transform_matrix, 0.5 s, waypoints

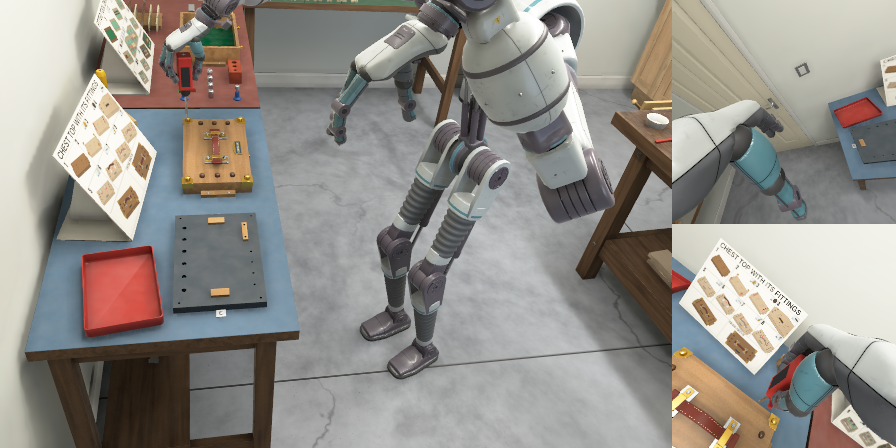R 650 -511 1051, 0 0 -100, 98 -21 0, 35, tips 21 29 153, 30 85 155, 6 85 154. L 646 427 1415, 0 0 -100, -100 0 0, 119, tips 21 14 152, 30 -130 154, 6 -130 154. Base. Camera 1180 1109 1906, -45 -63 -64, -86 51 10
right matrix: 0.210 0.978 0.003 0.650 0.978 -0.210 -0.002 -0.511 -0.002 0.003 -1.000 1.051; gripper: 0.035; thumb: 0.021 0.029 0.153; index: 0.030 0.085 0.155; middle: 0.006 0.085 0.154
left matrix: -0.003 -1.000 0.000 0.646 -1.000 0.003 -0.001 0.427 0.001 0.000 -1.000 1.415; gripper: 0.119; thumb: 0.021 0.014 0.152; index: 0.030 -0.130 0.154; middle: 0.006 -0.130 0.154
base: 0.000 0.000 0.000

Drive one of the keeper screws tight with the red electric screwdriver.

right matrix: 0.329 0.944 -0.009 0.600 0.944 -0.329 0.000 -0.473 -0.002 -0.008 -1.000 1.028; gripper: 0.021; thumb: 0.026 0.066 0.141; index: 0.029 0.059 0.147; middle: 0.006 0.072 0.149
left matrix: -0.003 -1.000 0.000 0.646 -1.000 0.003 0.000 0.427 0.000 0.000 -1.000 1.414
